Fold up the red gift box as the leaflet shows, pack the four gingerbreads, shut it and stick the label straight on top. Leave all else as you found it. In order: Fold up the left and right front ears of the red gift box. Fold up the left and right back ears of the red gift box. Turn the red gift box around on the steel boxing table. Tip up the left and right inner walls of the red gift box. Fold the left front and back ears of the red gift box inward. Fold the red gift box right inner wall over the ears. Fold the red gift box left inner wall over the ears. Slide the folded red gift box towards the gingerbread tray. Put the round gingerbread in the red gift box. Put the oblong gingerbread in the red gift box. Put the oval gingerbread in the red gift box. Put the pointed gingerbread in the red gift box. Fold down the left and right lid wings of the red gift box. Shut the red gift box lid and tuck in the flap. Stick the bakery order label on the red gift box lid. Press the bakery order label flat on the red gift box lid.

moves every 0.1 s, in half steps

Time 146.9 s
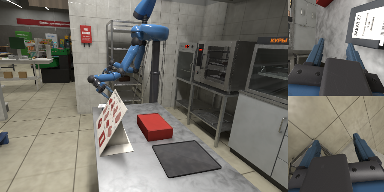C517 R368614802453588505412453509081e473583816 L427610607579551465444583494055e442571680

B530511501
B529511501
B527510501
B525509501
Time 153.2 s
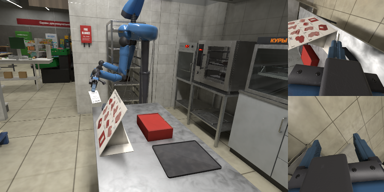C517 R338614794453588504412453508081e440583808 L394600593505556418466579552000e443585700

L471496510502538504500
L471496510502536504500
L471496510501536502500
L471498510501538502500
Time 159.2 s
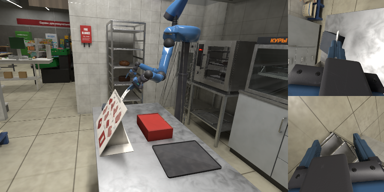C517 R454614794453588504412453507081e556583808 L469596607426564522567571522000e546574665

B473528501
B471530501
B470532501
B468534501
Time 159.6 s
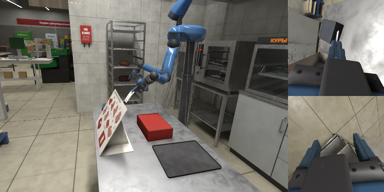C517 R465614779453588504412453507081e567583794 L480596592426564522568570522000e557574650

B467535501
B467535501
B467534501
B467534501
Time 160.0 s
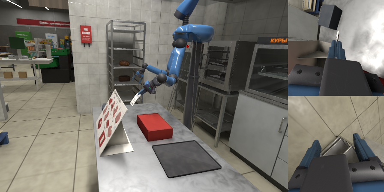C517 R478614761453588504412453507081e580583777 L494596574426564522567570522000e570574633

B468534501
B469532501
B470531501
B472529501
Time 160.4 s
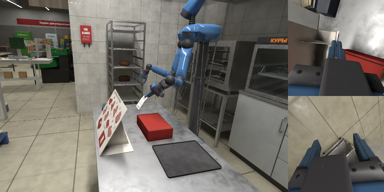C517 R490614745453588503412453507081e592583761 L507596558426564522567570523000e583574617

B475527501
B477523501
B480521500
B483518500
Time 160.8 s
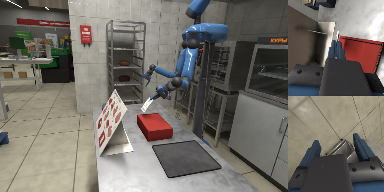C517 R499614733453588503412453506081e602583749 L517596546426564521567570523000e593574605

B487514501
B490510501
B494507500
hold
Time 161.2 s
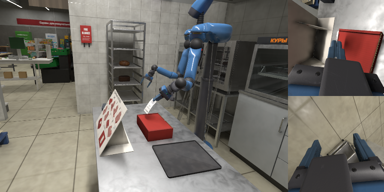C517 R503614727453588503412453506081e606583743 L521596541426564521567570523000e597574600

hold
hold
hold
hold
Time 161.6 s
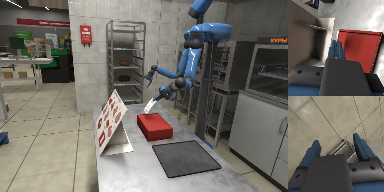C517 R503614728453588503412453506081e606583744 L520596541426564521567570523000e597574600

hold
L502516468
L498530438500502500500
L498534425
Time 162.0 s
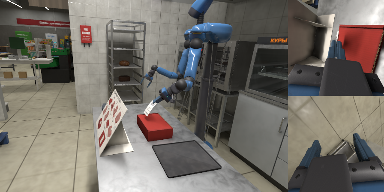C517 R503614728453588503412453506081e606583743 L521600534426564522567570522000e595570594

L498536429500502500500
L501530457
L502520486
L502516499
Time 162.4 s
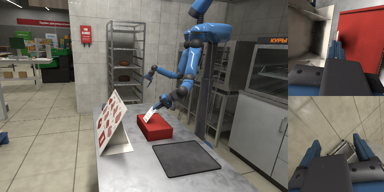C517 R503614727453588503412453506081e606583743 L520607525426563523568570522000e593563585

L502512504
L514518506
L526524507
L529530508
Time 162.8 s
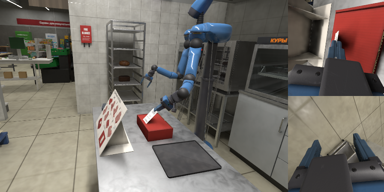C517 R503614728453588503412453506081e606583744 L523611526426564523568570522000e595565587

L526532507
L523534506
L517538507
L511540504
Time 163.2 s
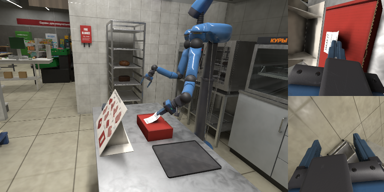C517 R503614727453588503412453506081e606583743 L528619527426564523567571522000e597567588

L507538501499500498514
L503522501
L502508499
hold
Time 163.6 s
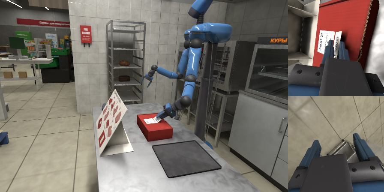C517 R503614727453588503412453506081e606583743 L529624528427564523568570522014e597566587

hold
hold
L512488496
L526478494
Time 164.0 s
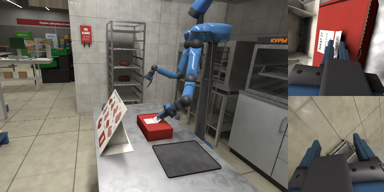C517 R503614727453588503412453506081e606583743 L530623527427564523568570521014e598566588

L531474491
L527474491498500501500
L511480495487496502500
L494488501479492502500
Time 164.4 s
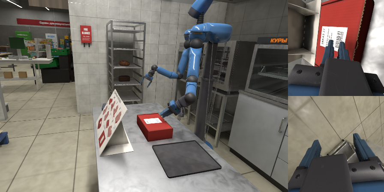C517 R503614727453588503412453506081e606583743 L535618525426565519567571519014e601569590

L480504505475490504500
L475518504473490504500
L472526503472490503500
L474526502474490502500
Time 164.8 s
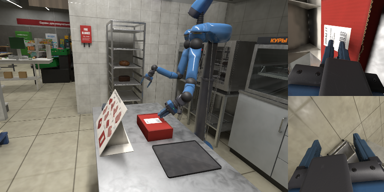C517 R503614728453588503412453506081e606583743 L530621526424565500565575509014e601575601

L486528503483494502500
L497528499
L500518500
L500502500
